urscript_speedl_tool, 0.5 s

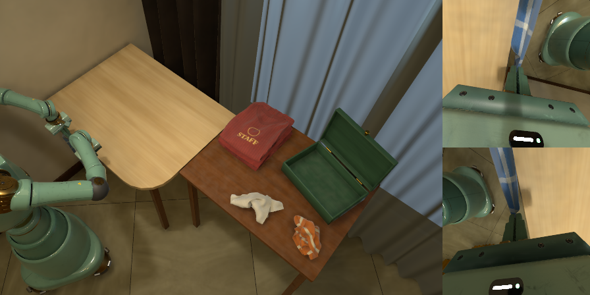R -596 1506 892, -1 99 15, 66 -10 74, 2. L -757 1506 1030, 14 99 0, -64 10 -76, 2. Base. Camera 1615, 1 84 54, 100 -2 0

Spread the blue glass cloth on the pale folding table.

speedl(in_tool([-0.006, -0.005, 0.057, 0.00, 0.00, 0.00]), a=5) # right
rq_move(255) # right
speedl(in_tool([-0.005, 0.005, 0.057, 0.01, 0.00, 0.00]), a=5) # left
rq_move(254) # left
set_base([0.000, 0.000, 0.000])
